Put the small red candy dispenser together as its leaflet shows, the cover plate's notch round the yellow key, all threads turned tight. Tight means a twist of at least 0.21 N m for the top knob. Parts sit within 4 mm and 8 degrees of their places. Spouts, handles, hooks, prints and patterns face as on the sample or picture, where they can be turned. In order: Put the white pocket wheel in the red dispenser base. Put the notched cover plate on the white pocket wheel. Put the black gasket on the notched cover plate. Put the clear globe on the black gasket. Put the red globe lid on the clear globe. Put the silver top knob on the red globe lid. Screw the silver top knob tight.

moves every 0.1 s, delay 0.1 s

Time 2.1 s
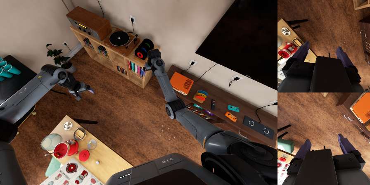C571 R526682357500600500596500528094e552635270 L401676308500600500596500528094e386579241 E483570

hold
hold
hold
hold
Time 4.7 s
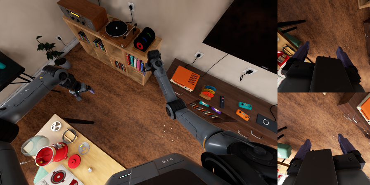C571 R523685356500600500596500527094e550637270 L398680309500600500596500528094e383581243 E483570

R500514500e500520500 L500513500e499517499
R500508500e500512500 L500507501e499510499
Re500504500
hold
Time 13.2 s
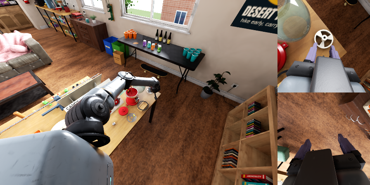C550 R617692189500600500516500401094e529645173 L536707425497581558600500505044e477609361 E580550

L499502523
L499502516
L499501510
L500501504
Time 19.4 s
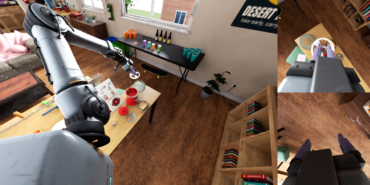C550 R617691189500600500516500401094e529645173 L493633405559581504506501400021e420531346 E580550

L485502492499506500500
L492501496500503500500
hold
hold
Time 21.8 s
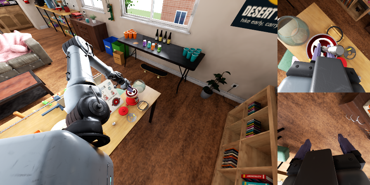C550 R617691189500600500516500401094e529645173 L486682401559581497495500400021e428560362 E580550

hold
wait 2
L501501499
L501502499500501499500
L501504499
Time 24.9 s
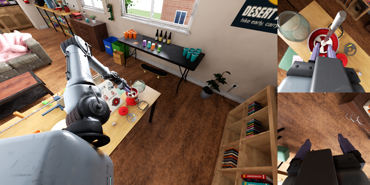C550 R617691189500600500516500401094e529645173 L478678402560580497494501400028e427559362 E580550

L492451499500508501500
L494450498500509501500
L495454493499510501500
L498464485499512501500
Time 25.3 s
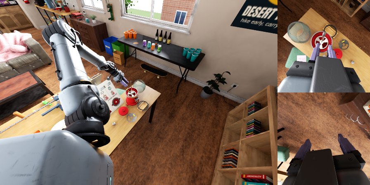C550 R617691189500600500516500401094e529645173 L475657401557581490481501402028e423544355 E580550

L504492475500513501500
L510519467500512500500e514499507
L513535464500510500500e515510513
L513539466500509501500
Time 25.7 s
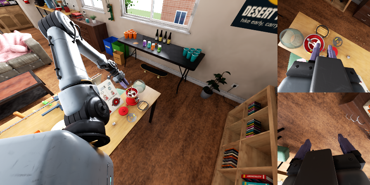C550 R617691189500600500516500401094e529645173 L477657389554582480464501407028e426537353 E580550

L512540467500509501500
L512540468500508501500
L512540467500508501500
L512540468501508501500
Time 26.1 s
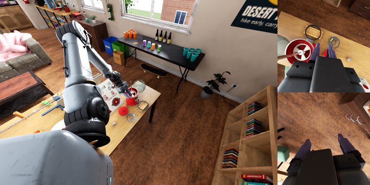C550 R617691189500600500516500401094e529645173 L482674374550583473452500412028e432545359 E580550

L512540468501508501500
L512540468501508501500
L511540470500508501500
L510539473500507501500
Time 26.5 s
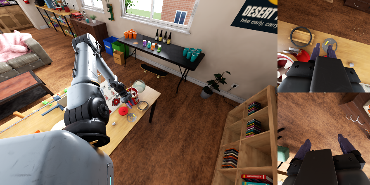C550 R617691189500600500516500401094e529645173 L487692360545583468441500419028e438558365 E580550

L507536480501505501500
L504531489501504500500
L501524495
L500516498500501500500
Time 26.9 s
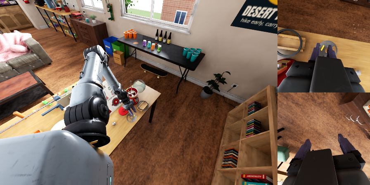C550 R617691189500600500516500401094e529645173 L490707353542584465435500424028e443572368 E580550

L500508500
hold
hold
hold
hold
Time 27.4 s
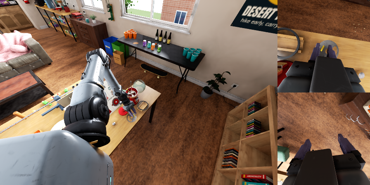C550 R617691189500600500516500401094e529645173 L490710352542584465435500424028e445577369 E580550

hold
L500499500
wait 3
L502507500500499500500
L503513501500498500500
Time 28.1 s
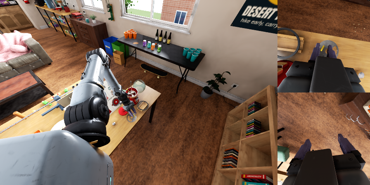C550 R617691189500600500516500401094e529645173 L490710352542584465435500424028e445576369 E580550

L502514500
L501512500
L500507500
hold
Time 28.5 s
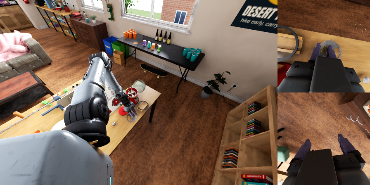C550 R617691189500600500516500401094e529645173 L491716353542584465436500423028e446582369 E580550

hold
L500500500500500501472
hold
hold
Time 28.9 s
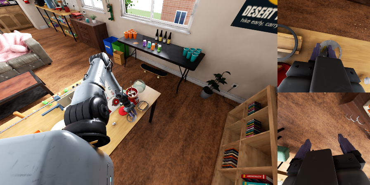C550 R617691189500600500516500401094e529645173 L491716352542584465436500423028e447582369 E580550

hold
hold
hold
hold
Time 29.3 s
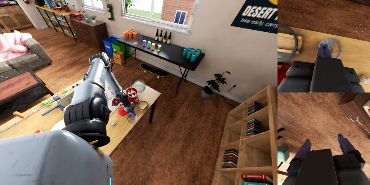C550 R617691189500600500516500401094e529645173 L491716352542584465436500423004e447582369 E580550

hold
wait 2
L499490501500498500500
L499480502500496500500
L498471507500492500500
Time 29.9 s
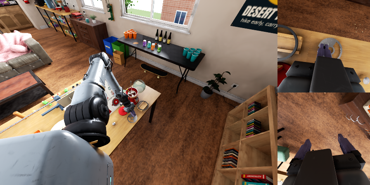C550 R617691189500600500516500401094e529645173 L491715352542584466437500422004e446581369 E580550

L498465511500488499500
L497462515500484499500
L496463517499482500500
L496464518500482500500
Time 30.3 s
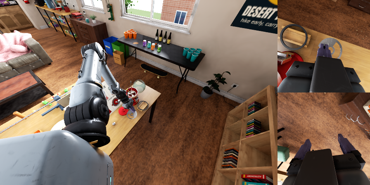C550 R617691189500600500516500401094e529645173 L490700357548584474452500412004e441567367 E580550

L496464518500482500500e485468489
L496463518500482499500e482467486
L496464518500482499500
L496464517500481500500
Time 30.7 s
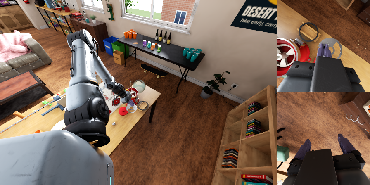C550 R617692189500600500516500401094e529645173 L488684365553584489478500402004e435552363 E580550

L496464517500481500500
L495464517500482500500
L495464516500482500500
L496464516500482500500
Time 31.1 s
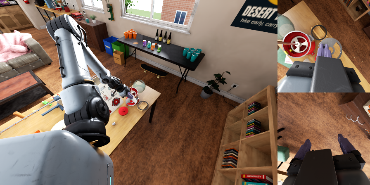C550 R617692189500600500516500401094e529645173 L486668373554584504507500400004e429537354 E580550

L496464516500482499500
L495464517500482500500
L495464517500482500500
L494468520500482500500
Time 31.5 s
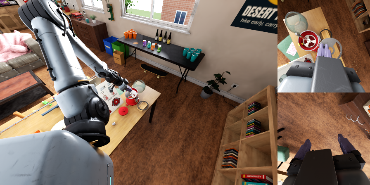C550 R617692189500600500516500401094e529645173 L484652380551584519534500406004e425525344 E580550

L494474524500481500500
L495482529500481500500
L495490534500482500500
L495497537500484500500
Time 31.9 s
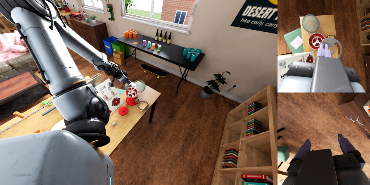C550 R617692189500600500516500401094e529645173 L482640390543584533560500420004e424518337 E580550

L495501535500486500500
L497503527500489500500e507506511
L498502517501493500500e506504508
L499501508501497500500e503502504
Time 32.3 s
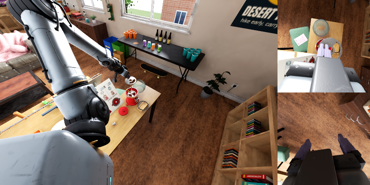C550 R617692189500600500516500401094e529645173 L480640405536584541575500434004e427521341 E580550

L499500503500499500500
hold
L500500500
hold
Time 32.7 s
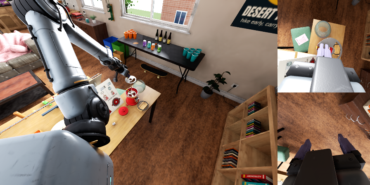C550 R617692189500600500516500401094e529645173 L480641407534584542577500437004e428521342 E580550

hold
L500500499
hold
hold
L500500500
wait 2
L500508500
L500517500499501500500
L501527500
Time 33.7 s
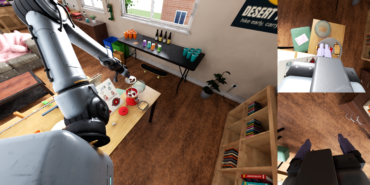C550 R617692189500600500516500401094e529645173 L480642407534584542577500436004e428522343 E580550

L501535500
L500541500
L499543500
L500543500
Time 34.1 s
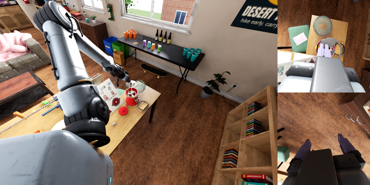C550 R617692189500600500516500401094e529645173 L480657407535584541577500436004e429532351 E580550

L500542499
L500536499
L500528500
L500520500
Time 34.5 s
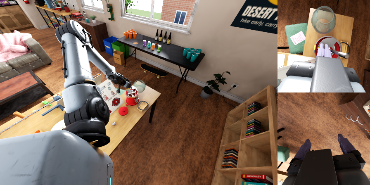C550 R617692189500600500516500401094e529645173 L480675407535584541577500436004e432546360 E580550

L499514500
L500507500
hold
hold
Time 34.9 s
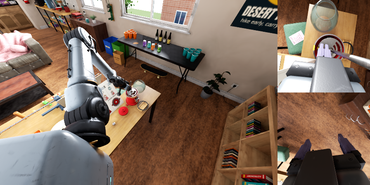C550 R617692189500600500516500401094e529645173 L480681407535584541577500436004e434551362 E580550

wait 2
L500501500
L500503500
L500505500
L500505500
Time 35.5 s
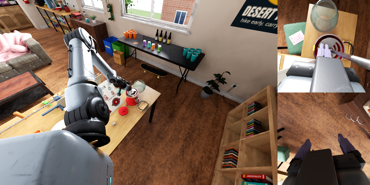C550 R617692189500600500516500401094e529645173 L480682407535584541577500436004e434552362 E580550

L499505500
L499505500
L500505500
L500505500
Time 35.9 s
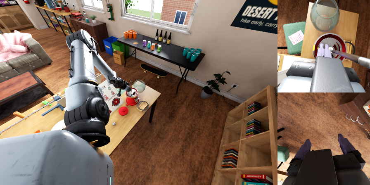C550 R617692189500600500516500401094e529645173 L480685407535584541577500436004e435554363 E580550

L500505500
L500505500
L500505500
L500505500
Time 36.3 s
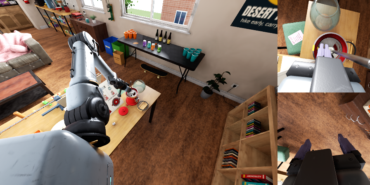C550 R617692189500600500516500401094e529645173 L480687407535584541577500436004e436556364 E580550

L500504500
hold
L499501500500500500510
L500501500500500500506
hold
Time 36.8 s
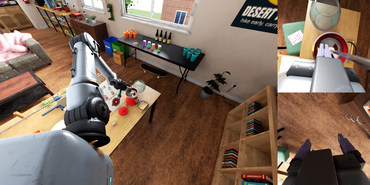C550 R617692189500600500516500401094e529645173 L480688407535584541577500436004e436557364 E580550

hold
L500500500
hold
hold
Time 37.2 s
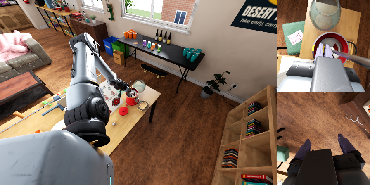C550 R617692189500600500516500401094e529645173 L480688407535584541577500436010e436557365 E580550

hold
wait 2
L499492499
L497483496
L492476491
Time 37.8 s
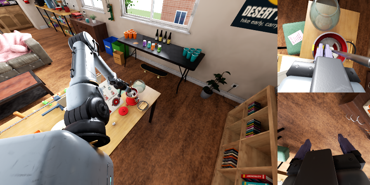C550 R617692189500600500516500401094e528645173 L480686406535584541577500436010e436556364 E580550

L488473484500500500507
L485477474
L489485467499500500500
L512496470
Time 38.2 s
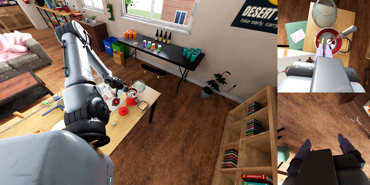C550 R617692189500600500516500401094e529645173 L474675398535584541577500436012e432545359 E580550

L536504478499500501500
L548508481
L549508482
L548508482
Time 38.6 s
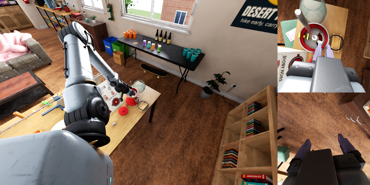C550 R617692189500600500516500401094e528645173 L489677387534585540577500436017e433546360 E580550

L548508482499500500500
L548509482499500501500
L546512483
L542521485
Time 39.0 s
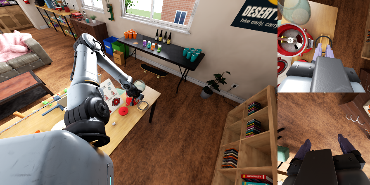C550 R617692189500600500516500401094e529645173 L510681379533586539577500436017e439559366 E580550

L535531487499500501500
L524540490
L513544494
L504541498
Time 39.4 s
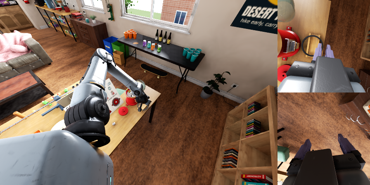C550 R617692189500600500516500401094e528645173 L523696374532586539577500436017e449578369 E580550

L500534500
L499524500
L499515500
L500507500
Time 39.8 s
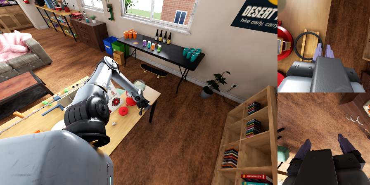C550 R617692189500600500516500401094e529645173 L524709374532586539577500436017e454589369 E580550

L500502500
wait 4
L501500500
hold
hold
hold
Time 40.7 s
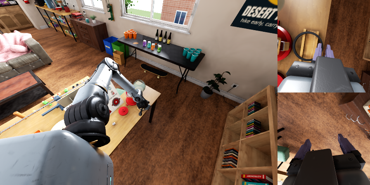C550 R617692189500600500516500401094e529645173 L524710374532586539577500436017e454591368 E580550

L500505502
L500511503
L500513502
L500511501
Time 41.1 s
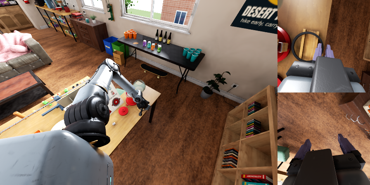C550 R617692189500600500516500401094e529645173 L524713374532586539577500436017e455593368 E580550

hold
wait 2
L500500500500500500483
hold
hold
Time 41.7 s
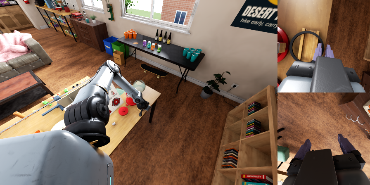C550 R617692189500600500516500401094e529645173 L524715375532586539577500436017e456595368 E580550

hold
hold
hold
hold
